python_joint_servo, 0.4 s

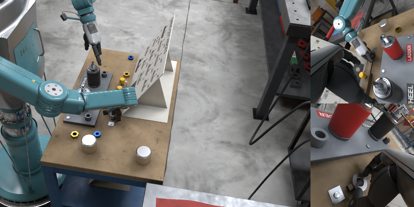R joints 80 18 -95 55 122 -72 -94, 500 -77 5, -1 1 -100, -51 86 1, 19, tips 17 23 107, 17 68 108, 6 45 64. L joints 74 45 -65 137 61 -78 39, 374 80 175, 0 -1 -100, -67 74 -1, 72, tips 15 13 123, 15 -105 123, 6 -44 74. Torso joints 328. Base. Camera 729 -1095 1123, -4 71 -71, 99 14 8
right.servo_j([1.399, 0.311, -1.659, 0.962, 2.132, -1.249, -1.636])
right.gripper.move(0.019)
right.move_thumb(0.017, 0.023, 0.107)
right.move_index(0.017, 0.068, 0.108)
right.move_middle(0.006, 0.045, 0.064)
left.servo_j([1.284, 0.785, -1.138, 2.400, 1.072, -1.358, 0.688])
left.gripper.move(0.072)
left.move_thumb(0.015, 0.013, 0.123)
left.move_index(0.015, -0.105, 0.123)
left.move_middle(0.006, -0.044, 0.074)
torso.move(0.328)
base.move(0.000, 0.000, 0.000)

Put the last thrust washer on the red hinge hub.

right.servo_j([1.428, 0.335, -1.647, 1.015, 2.129, -1.261, -1.594])
right.gripper.move(0.003)
right.move_thumb(0.017, 0.025, 0.105)
right.move_index(0.018, 0.063, 0.107)
left.servo_j([1.294, 0.831, -1.107, 2.314, 1.217, -1.268, 0.433])
left.gripper.move(0.047)
left.move_thumb(0.015, -0.004, 0.125)
left.move_index(0.015, -0.087, 0.126)
